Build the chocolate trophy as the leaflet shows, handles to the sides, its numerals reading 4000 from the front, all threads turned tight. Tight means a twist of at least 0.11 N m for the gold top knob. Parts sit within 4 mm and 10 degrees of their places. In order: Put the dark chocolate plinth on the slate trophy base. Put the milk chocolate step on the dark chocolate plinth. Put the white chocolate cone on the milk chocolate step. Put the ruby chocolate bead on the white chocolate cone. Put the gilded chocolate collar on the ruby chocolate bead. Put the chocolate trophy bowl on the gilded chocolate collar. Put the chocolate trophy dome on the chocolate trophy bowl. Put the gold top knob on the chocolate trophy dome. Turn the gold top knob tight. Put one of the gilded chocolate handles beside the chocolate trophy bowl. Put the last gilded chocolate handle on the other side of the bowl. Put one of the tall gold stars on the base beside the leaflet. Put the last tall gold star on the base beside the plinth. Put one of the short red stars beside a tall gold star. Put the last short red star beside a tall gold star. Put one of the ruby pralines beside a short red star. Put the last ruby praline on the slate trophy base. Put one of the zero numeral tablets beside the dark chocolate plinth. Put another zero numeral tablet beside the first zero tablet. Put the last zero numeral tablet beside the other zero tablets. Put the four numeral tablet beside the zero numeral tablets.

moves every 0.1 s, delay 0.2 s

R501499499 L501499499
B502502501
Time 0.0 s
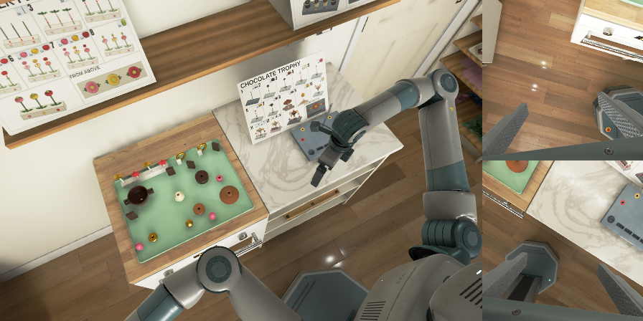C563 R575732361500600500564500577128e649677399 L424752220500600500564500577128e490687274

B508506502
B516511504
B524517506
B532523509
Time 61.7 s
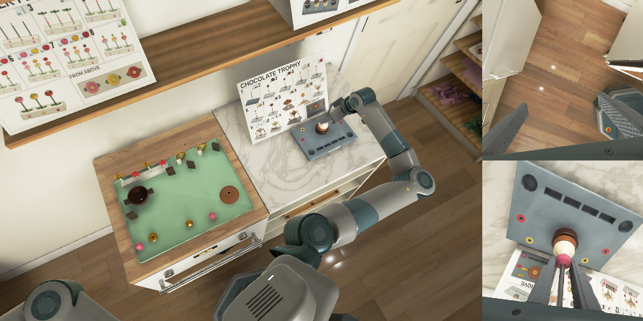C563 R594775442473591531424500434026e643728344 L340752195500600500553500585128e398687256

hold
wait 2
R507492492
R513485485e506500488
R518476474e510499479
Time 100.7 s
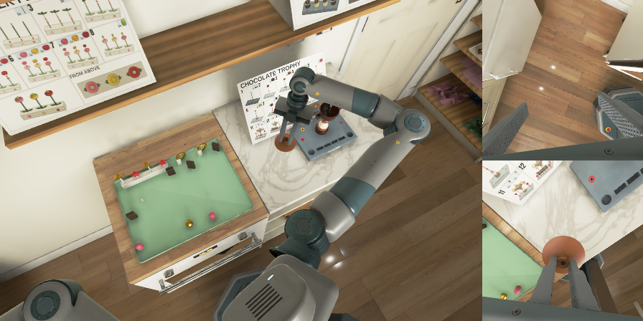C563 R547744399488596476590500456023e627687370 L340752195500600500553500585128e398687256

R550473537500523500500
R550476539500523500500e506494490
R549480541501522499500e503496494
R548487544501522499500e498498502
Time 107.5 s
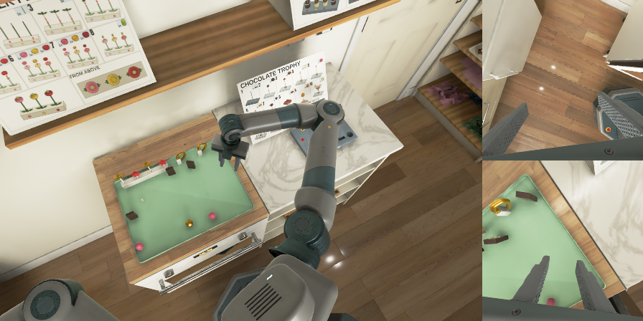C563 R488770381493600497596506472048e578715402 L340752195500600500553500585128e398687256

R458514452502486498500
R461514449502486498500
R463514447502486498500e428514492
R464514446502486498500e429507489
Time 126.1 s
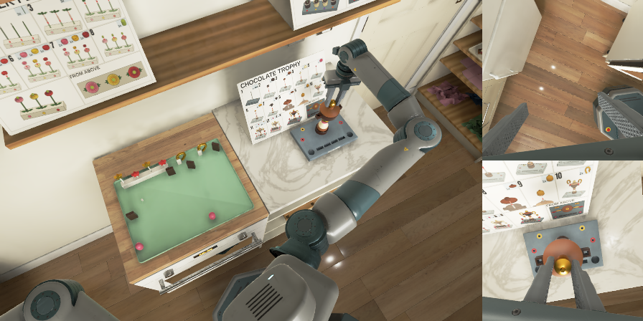C563 R595746441500600500599500512030e632688365 L340752195500600500553500585128e398687256

hold
R500499498500504500496
R500499498500522500505e498501503
R500499498500543500500
R500499498500558500500
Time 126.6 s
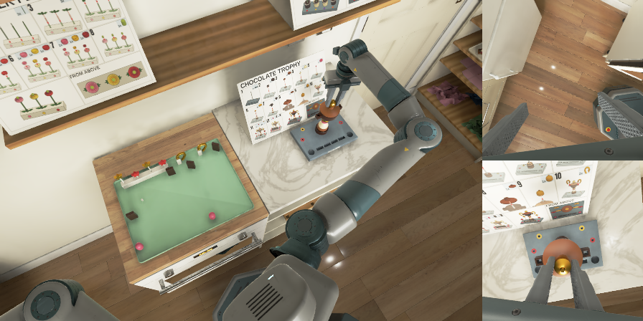C563 R595746441500600500599500511029e632688364 L340752195500600500553500585128e398687256

R500499498500564500500e498497502
R500499498500565500500
R500499498500565500500
R500499498500565500500e498495501
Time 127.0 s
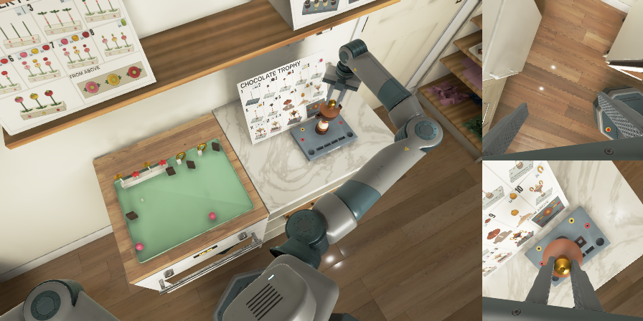C563 R595746441500600500588500452029e632687364 L340752195500600500553500585128e398687256

R500499498500565500500
R500499498500565500500
R500499499500565500500e498496501
R500499499500565500500
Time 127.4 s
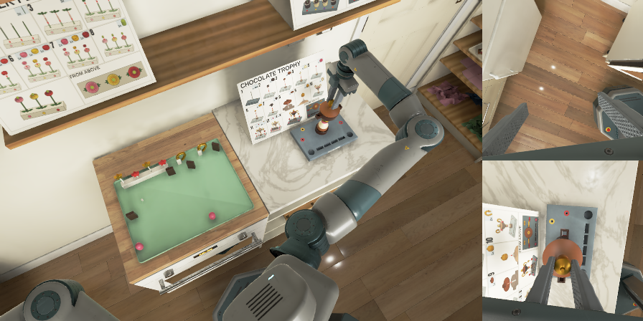C563 R595746441500600500527500404029e632685364 L340752195500600500553500585128e398687256

R499499499500565500500
R500499499500565500500e498494500
R500499499500565500500
R500499499500566500500
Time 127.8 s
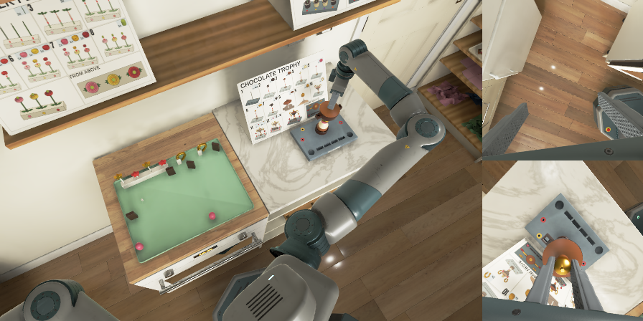C563 R595746441500600500450500414029e631683364 L340752195500600500553500585128e398687256

R500499499500566500500e497493501
R500499499500565500500
R500499499500565500500
R500499499500565500500e497491500
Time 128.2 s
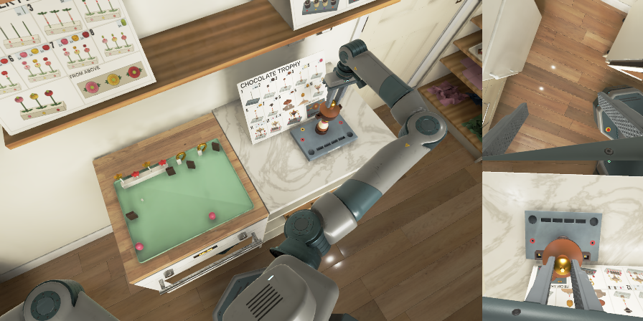C563 R595746441500600500403500476029e631680363 L340752195500600500553500585128e398687256

R500499499500565500500
R500499499500565500500
R500499499500565500500e496491501
R500499499500565500500
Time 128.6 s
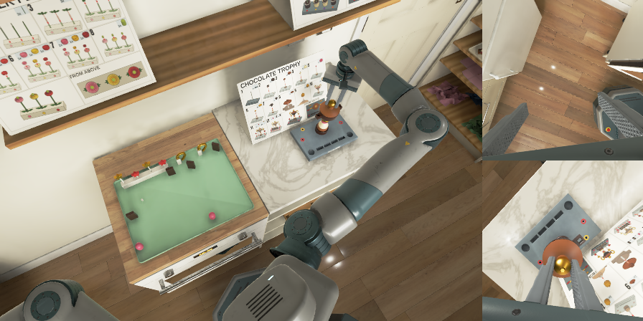C563 R595746441500600500415500553029e630676363 L340752195500600500553500585128e398687256

R500499499500565500500
R500499499500565500500e494488501
R500499499500565500500
R500499499500566500500
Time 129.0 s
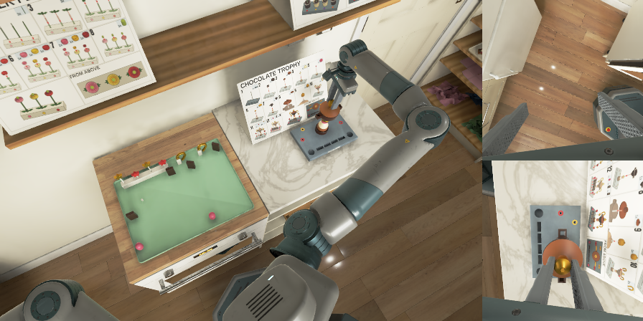C563 R595746441500600500479500598029e629672362 L340752195500600500553500585128e398687256

R500499498500562500500e493488502
R500499498500543500500
R500499498500522500500
hold
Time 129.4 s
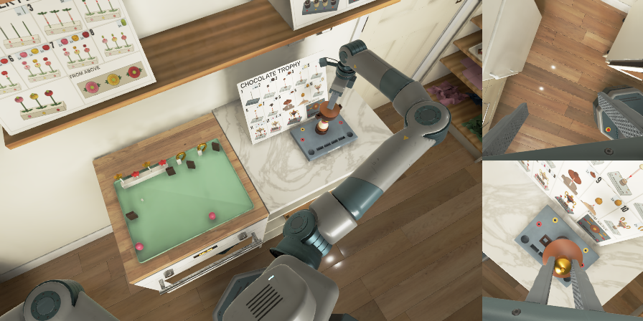C563 R595746441500600500555500584029e627667362 L340752195500600500553500585128e398687256

hold
hold
R500499498500500500511
hold
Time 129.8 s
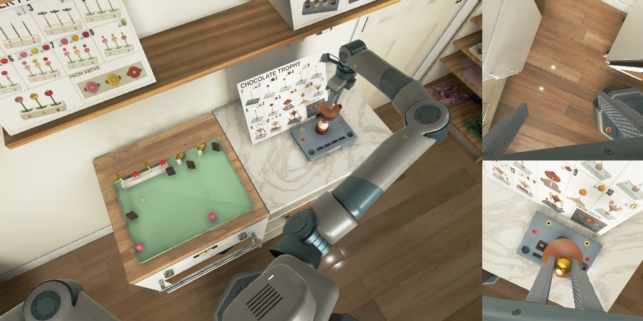C563 R595746441500600500570500572029e626666362 L340752195500600500553500585128e398687256

R500499499
hold
R501499499500496500500
R501499498500477500500
R501498498500456500500
